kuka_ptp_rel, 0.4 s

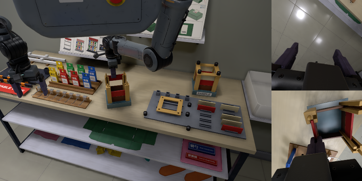R joints 8 -4 -29 76 -8 -85 123, 424 -23 932, 0 0 -100, -100 -7 0, 5. L joints 47 82 -104 139 -49 -43 130, 150 320 1050, 0 0 -100, 0 -100 0, 94. Torso joints 687. Base. Camera -544 -45 1555, 79 -9 -61, -12 -99 -1

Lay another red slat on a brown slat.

R: PTP_REL {A1 1.66, A2 -0.46, A3 -0.83, A4 -8.45, A5 1.39, A6 6.81, A7 -0.62}
R: GRIP(0.0)
